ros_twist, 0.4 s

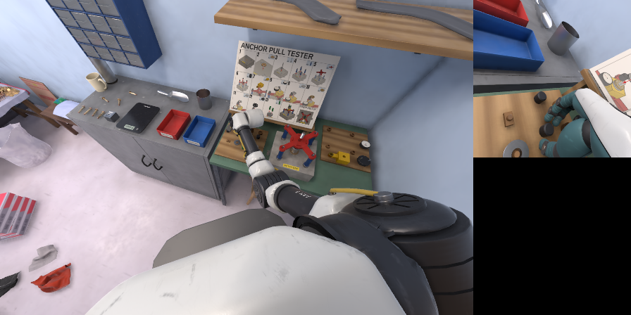R 602 -207 847, 0 0 -100, 99 15 0, 27, tips 15 26 125, 24 67 126, 6 69 125, -10 40 66, -21 39 59. Base. Camera 57 -24 1537, 50 -16 -85, -30 -95 0

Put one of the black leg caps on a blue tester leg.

twist: {linear: {x: 0.000, y: 0.002, z: 0.001}, angular: {x: 0.00, y: 0.00, z: 0.00}}
gripper: {position: 0.011}
thumb: {thumb_x: 0.000, thumb_y: 0.010, thumb_z: 0.000}
index: {index_x: 0.000, index_y: -0.016, index_z: -0.001}
middle: {middle_x: 0.000, middle_y: -0.013, middle_z: 0.000}
ring: {ring_x: 0.000, ring_y: 0.000, ring_z: 0.000}
little: {little_x: 0.000, little_y: 0.000, little_z: 0.000}
cmd_vel: {linear: {x: 0.000, y: 0.000}, angular: {z: 0.000}}
